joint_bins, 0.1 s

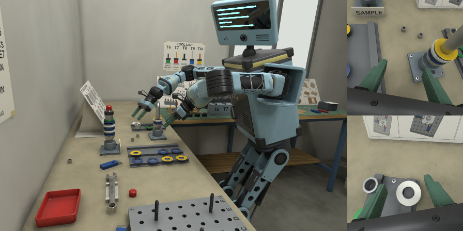R joints 107 42 -114 81 76 -22 -157, 673 -228 65, 62 35 -70, 49 -87 0, 67. L joints 112 28 -113 121 34 -69 -82, 502 59 111, 69 -16 -70, -23 -97 0, 64. Torso joints 472. Base. Camera 619 1209 463, -13 -96 -26, -99 12 4

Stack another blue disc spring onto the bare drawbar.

128 128 128 128 128 128 128 156 127 140 123 129 122 137 124 149 128 128 128 128
